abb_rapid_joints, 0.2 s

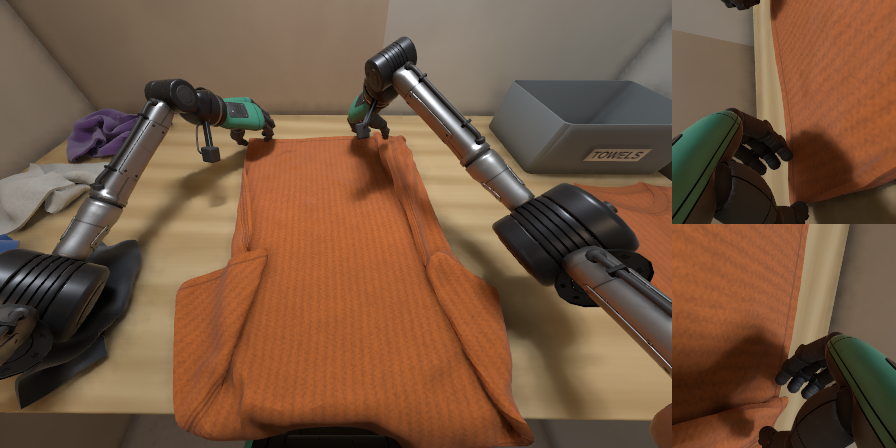R joints 84 12 -48 65 31 -76 -31, 753 -100 40, 35 -51 -78, 60 76 -23, 42, tips 15 18 124, 21 75 125, 4 75 125, -13 76 122, -28 78 109. L joints 69 30 -30 75 56 -60 -60, 756 212 24, 55 19 -81, -41 91 -6, 40, tips 15 -19 124, 21 -75 125, 4 -75 125, -13 -76 122, -28 -78 109. Torso joints 124. Base. Head 0 34. Camera 213 0 347, 62 0 -78, 0 -100 0
T_ROB_R: MoveAbsJ [84.1,11.9,-48.0,65.1,30.6,-75.8,-31.5], vmax, fine, tool0;
T_ROB_R: g_MoveTo 41.8;
T_ROB_R: Set_thumb [15.3,18.2,124.2];
T_ROB_R: Set_index [21.0,74.8,125.5];
T_ROB_R: Set_middle [4.2,75.3,125.1];
T_ROB_R: Set_ring [-12.6,75.9,121.8];
T_ROB_R: Set_little [-28.1,77.7,109.2];
T_ROB_L: MoveAbsJ [68.6,29.9,-29.9,75.3,55.9,-60.5,-59.7], vmax, fine, tool0;
T_ROB_L: g_MoveTo 40.4;
T_ROB_L: Set_thumb [15.0,-19.3,124.3];
T_ROB_L: Set_index [21.0,-74.6,125.1];
T_ROB_L: Set_middle [4.0,-74.8,125.4];
T_ROB_L: Set_ring [-12.7,-75.8,121.6];
T_ROB_L: Set_little [-27.8,-77.8,109.4];
Set_torso [123.6];
Set_base [0.0,0.0,0.0];
Set_head [0.0,34.5];

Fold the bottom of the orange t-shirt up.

T_ROB_R: MoveAbsJ [83.0,11.9,-48.3,65.1,30.0,-74.5,-31.1], vmax, fine, tool0;
T_ROB_R: g_MoveTo 42.2;
T_ROB_R: Set_thumb [15.2,18.3,124.2];
T_ROB_R: Set_index [21.1,75.6,125.5];
T_ROB_R: Set_middle [4.3,74.9,125.8];
T_ROB_R: Set_ring [-12.5,76.3,121.7];
T_ROB_R: Set_little [-28.0,77.8,109.2];
T_ROB_L: MoveAbsJ [67.8,29.7,-29.9,74.9,55.8,-59.5,-60.1], vmax, fine, tool0;
T_ROB_L: g_MoveTo 40.6;
T_ROB_L: Set_thumb [15.1,-19.1,124.3];
T_ROB_L: Set_index [21.1,-74.7,125.1];
T_ROB_L: Set_middle [3.9,-74.9,125.4];
T_ROB_L: Set_ring [-13.0,-75.7,121.3];
T_ROB_L: Set_little [-27.8,-77.9,109.4];
Set_base [-0.1,0.0,0.0];
